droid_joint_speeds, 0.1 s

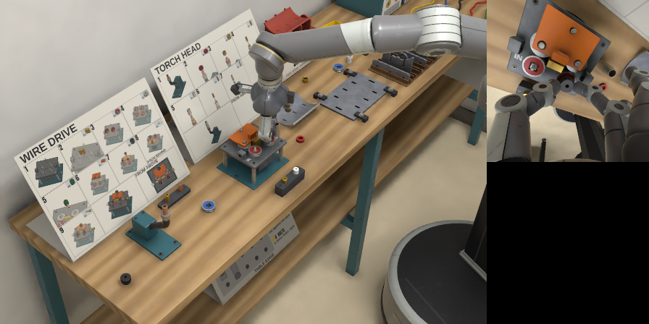R joints 1 63 -47 65 15 81 66, 677 -308 985, -7 -8 -99, -68 -72 11, 19, tips 0 -23 175, 30 95 176, 0 19 177, -30 102 174. Torso joints 838. Base. Camera 1447 955 2221, -35 -65 -68, -88 48 0

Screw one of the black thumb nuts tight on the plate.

[-0.05, 0.27, -0.47, -0.20, 0.34, 0.52, 1.21, 0.97, 0.000, 0.000, 0.000, 0.000, 0.000, 0.000, 0.000, 0.000, 0.000, 0.000, 0.000, 0.000, -0.001, 0.000, 0.000, 0.00]
